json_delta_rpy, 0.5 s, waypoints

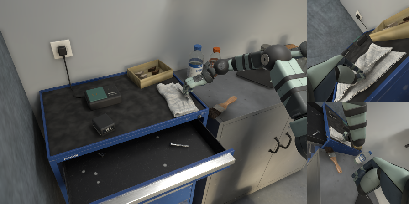R 415 -62 281, 15 9 -98, 85 49 18, 0, tips 18 37 68, 15 40 105, 5 36 62, -8 34 56. L 625 263 151, 25 23 -94, -19 -94 -28, 0, tips 14 -33 105, 14 -45 106, 5 -37 53, -8 -36 47. Camera -87 864 806, 68 -41 -61, -51 -86 0

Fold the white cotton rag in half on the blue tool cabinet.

{"right": {"position": {"x": 0.1, "y": 0.3, "z": 0.0}, "thumb": {"thumb_x": 0.1, "thumb_y": 0.7, "thumb_z": -0.5}, "index": {"index_x": 0.0, "index_y": -0.1, "index_z": 0.0}, "middle": {"middle_x": -0.3, "middle_y": 0.4, "middle_z": 0.2}, "ring": {"ring_x": 0.2, "ring_y": -0.3, "ring_z": 0.1}}, "left": {"position": {"x": -4.1, "y": -7.7, "z": -0.2}, "rotation": {"roll": 0.1, "pitch": 0.0, "yaw": 0.0}, "thumb": {"thumb_x": 2.9, "thumb_y": -33.4, "thumb_z": -17.8}, "index": {"index_x": 6.8, "index_y": 33.3, "index_z": -19.8}, "middle": {"middle_x": 0.0, "middle_y": 0.5, "middle_z": 0.4}, "ring": {"ring_x": 0.0, "ring_y": 0.2, "ring_z": 0.3}}}
